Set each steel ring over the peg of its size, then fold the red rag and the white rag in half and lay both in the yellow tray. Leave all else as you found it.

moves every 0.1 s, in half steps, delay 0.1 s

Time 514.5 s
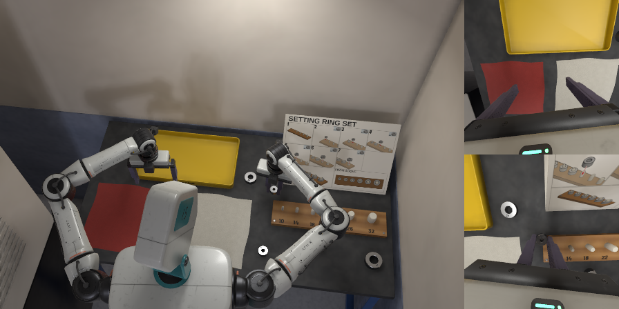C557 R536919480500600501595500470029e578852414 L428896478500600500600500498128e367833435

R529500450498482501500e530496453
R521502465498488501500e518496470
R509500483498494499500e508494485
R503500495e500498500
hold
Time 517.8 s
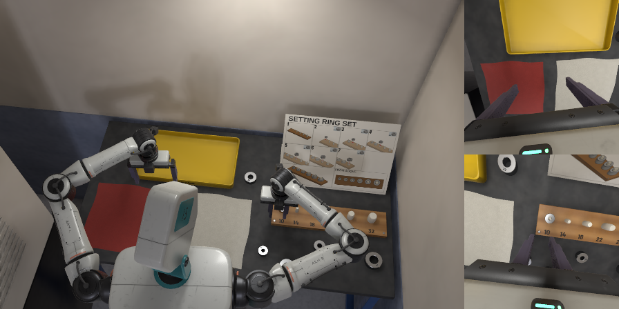C557 R539917453500600500599500487039e589851396 L428896478500600500600500498128e367833435

R456510409e510502476
R458512417498500501517
R468512435
R478512454
R489508478
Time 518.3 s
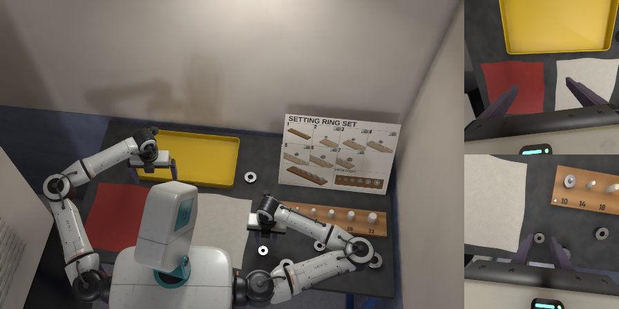C557 R527919428501600501599499487056e592852390 L428896478500600500600500498128e367833435

R496502495
hold
hold
hold
R500516500
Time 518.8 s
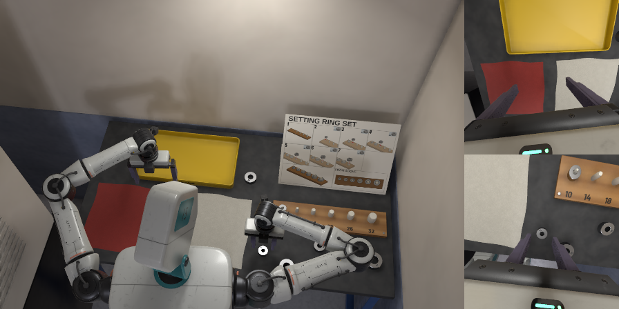C557 R525920425500600500599500487056e592852390 L428896478500600500600500498128e367833435

R500534500
R502548499
R500554500
R500548500
R500534500
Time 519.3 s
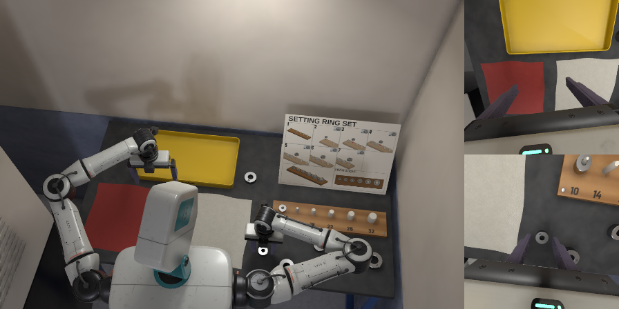C557 R525930425500600500599500487056e592855391 L428896478500600500600500498128e367833435

R500516500
R500504500
hold
R500500500501500502460
R500500500501500502460
